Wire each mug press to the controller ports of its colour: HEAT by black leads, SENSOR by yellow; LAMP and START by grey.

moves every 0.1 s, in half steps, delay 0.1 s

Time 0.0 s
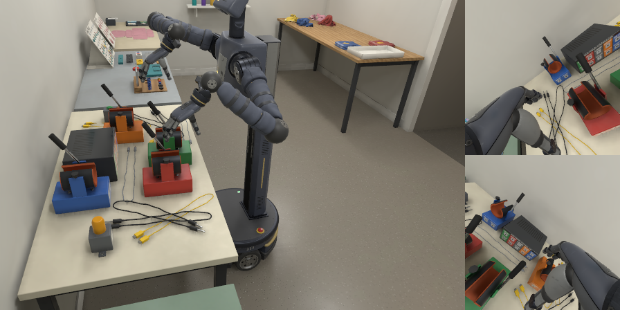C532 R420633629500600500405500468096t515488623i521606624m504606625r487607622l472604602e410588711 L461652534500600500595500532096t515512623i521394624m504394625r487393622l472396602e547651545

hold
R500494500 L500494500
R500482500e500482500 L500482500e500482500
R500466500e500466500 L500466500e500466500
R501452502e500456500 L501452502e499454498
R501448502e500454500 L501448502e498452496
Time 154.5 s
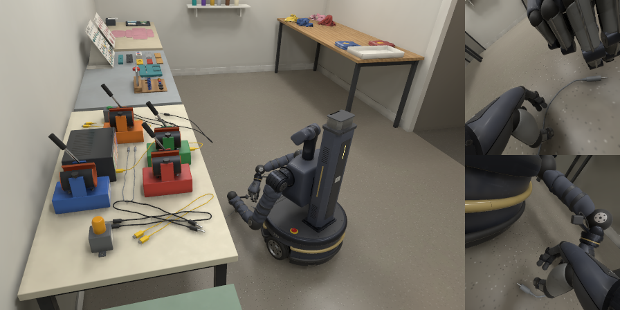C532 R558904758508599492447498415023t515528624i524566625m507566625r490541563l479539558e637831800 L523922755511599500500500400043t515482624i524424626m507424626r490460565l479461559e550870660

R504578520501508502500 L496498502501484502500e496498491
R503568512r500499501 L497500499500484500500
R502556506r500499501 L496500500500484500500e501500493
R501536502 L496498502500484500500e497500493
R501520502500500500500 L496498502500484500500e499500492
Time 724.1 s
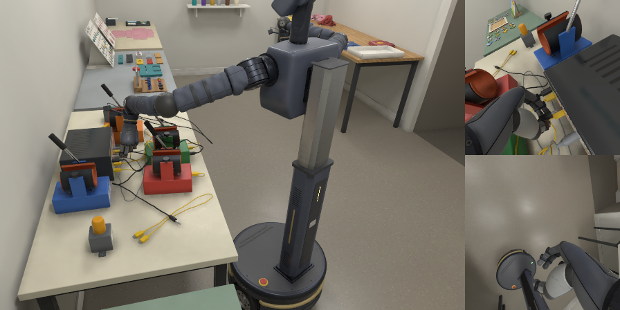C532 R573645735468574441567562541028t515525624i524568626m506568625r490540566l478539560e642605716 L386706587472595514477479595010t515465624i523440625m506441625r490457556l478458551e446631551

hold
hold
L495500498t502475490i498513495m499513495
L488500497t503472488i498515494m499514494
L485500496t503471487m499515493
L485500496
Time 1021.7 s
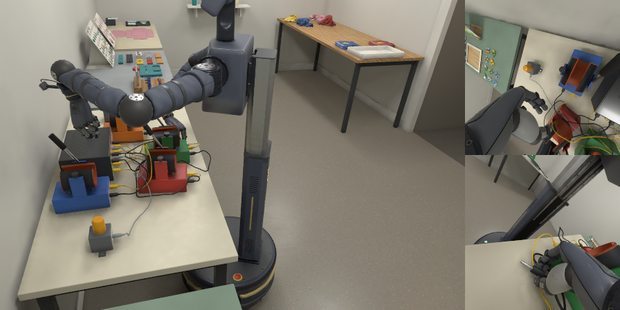C532 R441724646504598483579486440011t515533625i524559626m507559625r490540565l479539559e457640720 L385645529535574558500439579029t515475624i523432626m506431625r490460566l478461559e436605480

Rt503526490r500500497
Rr500500497l501500497
Rr500500497
hold
Rr500501497l500500498
hold
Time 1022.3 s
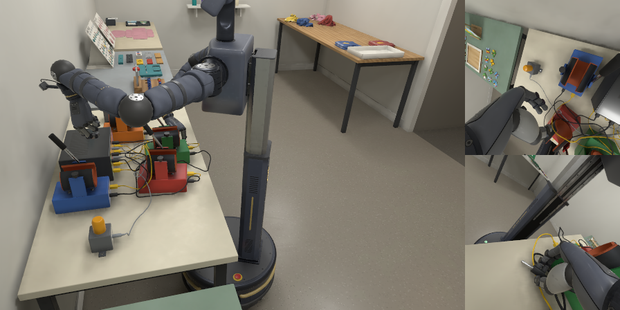C532 R441724646504598483579486440010t515533625i523559625m507558626r490540560l479540554e457640720 L385645529535574558500439579029t515475624i523432626m506431625r490460566l478461559e436605480

hold
R500496500r500501498l500501498
R500492500
R500486500
R500484500502498499500r499501499l500501499
R493478509505486502500
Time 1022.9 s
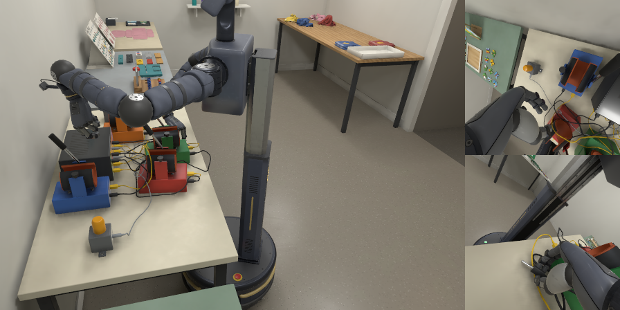C532 R441722646504598483579486440010t515533625i523559625m507558626r490541557l479541552e458639721 L385645529535574558500439579029t515475624i523432626m506431625r490460566l478461559e436605480

R486470517511472504500
R479462522514462507500
R474460526517456508500
R472460525515452509500
R473462523513452510500
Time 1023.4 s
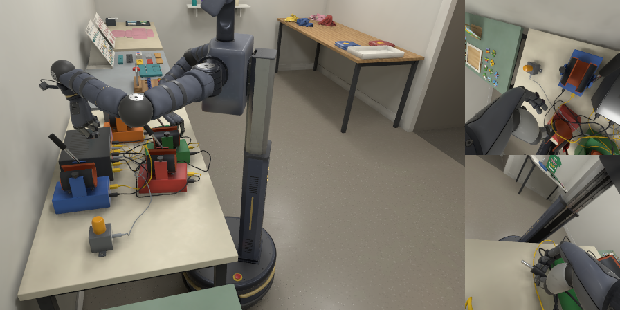C532 R436714652502600494592495462010t514533625i523559625m507558626r490542556l478541551e450633719 L385645529535574558500439579029t515475624i523432626m506431625r490460566l478461559e436605480

R474466520511452510500
R474470516508452509500
R473474514506450508500e470470480
R472476512504450509500e472470480
R470476511502452510500
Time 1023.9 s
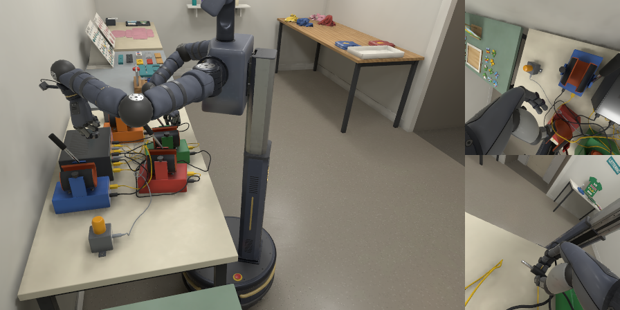C532 R429705657494600501600506507010t514533625i523559625m507558626r490542556l478541551e442625713 L385645529535574558500439579029t515475624i523432626m506431625r490460566l478461559e436605480

R468478507502452510500
R467480505500450511500
R467482504498450512500
R468484501497452512500
R471486498497452512500
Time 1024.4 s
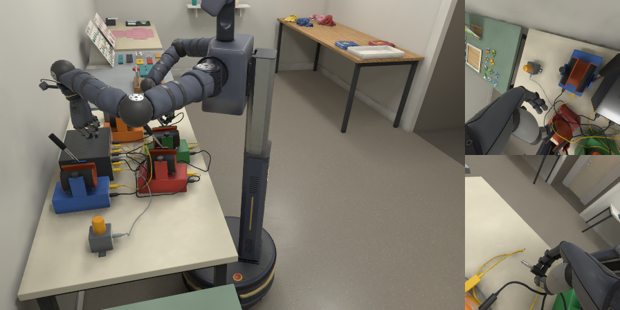C532 R420699659484599497585515551010t514533625i523559625m507558626r490542556l478541551e437619710 L385645529535574558500439579029t515475624i523432626m506431625r490460566l478461559e436605480

R472488495494452511500
R471492493491452510500
R470494491490452511500
R471496489490452511500
R470496487489452509500
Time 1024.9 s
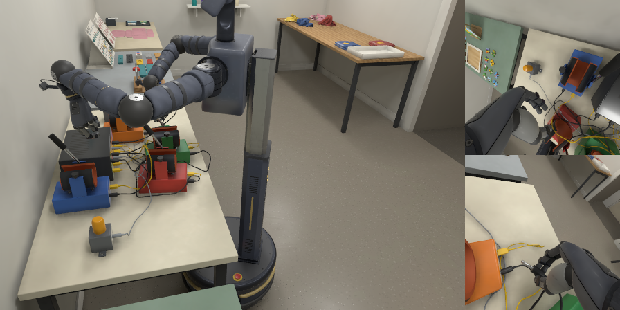C532 R411696657479596481552527581010t514533625i523559625m507558626r490542556l478541551e437615710 L385645529535574558500439579029t515475624i523432626m506431625r490460566l478461559e436605480

R471498482488452507500
R463500470490452507500e492486492
R454502459494452507500
R448502451495452509500
R448504446495454509500
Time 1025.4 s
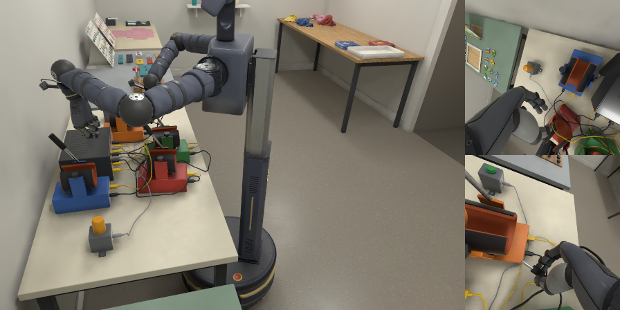C532 R400696648485592463505538592010t514533625i523559625m507558626r490542556l478541551e434612707 L385645529535574558500439579029t515475624i523432626m506431625r490460566l478461559e436605480

R452506445494454507500
R455506447493454505500
R461506456493460505500
R470504467495470504500
R486502482497484503500
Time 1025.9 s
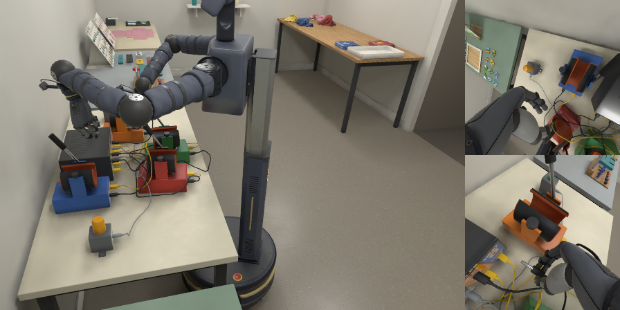C532 R390698635497589455469542585010t514533625i523558625m507558626r490542556l478541551e430613701 L385645529535574558500439579029t515475624i523432626m506431625r490460566l478461559e436605480

hold
hold
R501498502
hold
hold
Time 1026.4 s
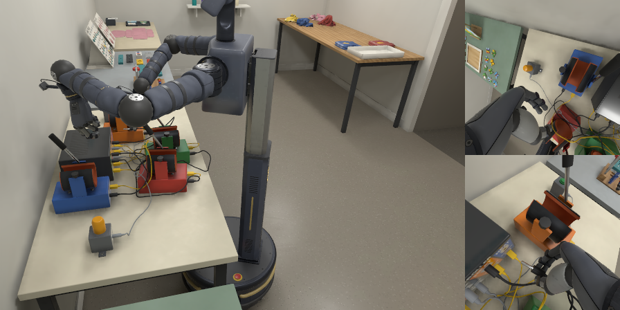C532 R388698633499589454462542582009t514534625i523558625m507558626r490542556l478541551e430613700 L385645529535574558500439579029t515475624i523432626m506431625r490460566l478461559e436605480

hold
hold
R498498501
hold
R500500500
